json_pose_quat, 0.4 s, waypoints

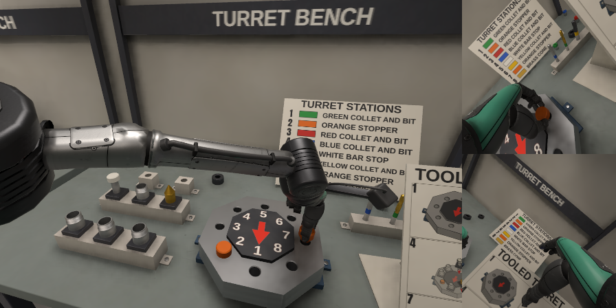R 459 -405 306, 42 0 -91, 91 -1 42, 96, tips 15 -12 123, 21 106 124, 4 106 125, -13 107 122, -28 104 102. L 532 -171 96, -1 0 -100, -87 49 1, 23, tips 16 -27 124, 23 -66 126, 6 -65 125, -11 -43 56, -22 -42 51. Base. Head -1 15. Camera 184 -2 444, 90 -2 -44, -2 -100 0
{"right": {"position": [0.459, -0.405, 0.306], "rotation": [0.153, 0.693, 0.688, 0.153], "gripper": 0.096, "thumb": [0.015, -0.012, 0.123], "index": [0.021, 0.106, 0.124], "middle": [0.004, 0.106, 0.125], "ring": [-0.013, 0.107, 0.122], "little": [-0.028, 0.104, 0.102]}, "left": {"position": [0.532, -0.171, 0.096], "rotation": [0.004, 0.506, -0.863, -0.002], "gripper": 0.023, "thumb": [0.016, -0.027, 0.124], "index": [0.023, -0.066, 0.126], "middle": [0.006, -0.065, 0.125], "ring": [-0.011, -0.043, 0.056], "little": [-0.022, -0.042, 0.051]}, "base": [0.000, 0.000, 0.000], "head": [-0.024, 0.262]}

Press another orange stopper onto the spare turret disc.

{"right": {"position": [0.459, -0.405, 0.305]}, "left": {"position": [0.532, -0.171, 0.085], "gripper": 0.009, "thumb": [0.021, -0.066, 0.106], "index": [0.020, -0.042, 0.117], "middle": [0.006, -0.048, 0.117], "ring": [-0.011, -0.044, 0.055]}}
